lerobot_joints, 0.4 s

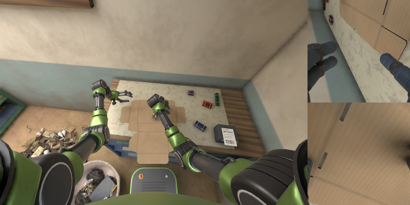R joints -26 17 78 -39 -87 -100, 564 -62 885, 1 0 -100, -58 82 0, 126, tips 0 -75 145, 12 75 146, -12 75 146. L joints 14 28 65 22 -94 -94, 650 196 966, 14 -87 -47, -6 47 -88, 59, tips 0 39 145, 12 -37 146, -12 -37 146. Torso joints 725. Base. Head 0 56. Camera 105 3 1718, 56 0 -83, 0 -100 0
{"right_j1.pos": -26.0, "right_j2.pos": 16.7, "right_j3.pos": 78.2, "right_j4.pos": -39.4, "right_j5.pos": -87.2, "right_j6.pos": -99.7, "right_grip.pos": 100, "right_thumb_x.pos": 0.0, "right_thumb_y.pos": -75.3, "right_thumb_z.pos": 145.3, "right_index_x.pos": 11.5, "right_index_y.pos": 75.0, "right_index_z.pos": 146.2, "right_middle_x.pos": -11.5, "right_middle_y.pos": 75.1, "right_middle_z.pos": 146.2, "left_j1.pos": 13.9, "left_j2.pos": 28.5, "left_j3.pos": 64.6, "left_j4.pos": 21.7, "left_j5.pos": -93.6, "left_j6.pos": -94.0, "left_grip.pos": 47, "left_thumb_x.pos": 0.0, "left_thumb_y.pos": 38.6, "left_thumb_z.pos": 145.1, "left_index_x.pos": 11.5, "left_index_y.pos": -37.4, "left_index_z.pos": 146.4, "left_middle_x.pos": -11.5, "left_middle_y.pos": -37.4, "left_middle_z.pos": 146.4, "t1.pos": 724.6, "forward.pos": 0.0, "left.pos": 0.0, "turn_left.pos": 0.0, "pan.pos": 0.0, "tilt.pos": 56.1}

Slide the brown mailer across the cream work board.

{"right_j1.pos": -25.8, "right_j2.pos": 16.5, "right_j3.pos": 77.8, "right_j4.pos": -39.6, "right_j5.pos": -86.8, "right_j6.pos": -99.9, "right_grip.pos": 93, "right_thumb_x.pos": 0.0, "right_thumb_y.pos": -74.9, "right_thumb_z.pos": 145.5, "right_index_x.pos": 11.5, "right_index_y.pos": 69.1, "right_index_z.pos": 148.8, "right_middle_x.pos": -11.5, "right_middle_y.pos": 69.2, "right_middle_z.pos": 148.1, "left_j1.pos": 15.0, "left_j2.pos": 29.8, "left_j3.pos": 56.2, "left_j4.pos": 23.9, "left_j5.pos": -87.6, "left_j6.pos": -95.1, "left_grip.pos": 47, "left_thumb_x.pos": 0.0, "left_thumb_y.pos": 38.9, "left_thumb_z.pos": 145.1, "left_index_x.pos": 11.5, "left_index_y.pos": -37.2, "left_index_z.pos": 146.5, "left_middle_x.pos": -11.5, "left_middle_y.pos": -37.2, "left_middle_z.pos": 146.5, "t1.pos": 724.4, "forward.pos": 0.0, "left.pos": 0.2, "turn_left.pos": 0.0, "pan.pos": 0.1, "tilt.pos": 56.0}
